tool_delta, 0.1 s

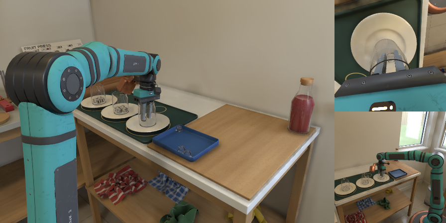R -110 447 994, -11 99 -8, -70 -14 -70, 21. Camera 500, -2 40 92, 100 4 0

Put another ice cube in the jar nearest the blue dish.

R500500500500500500515
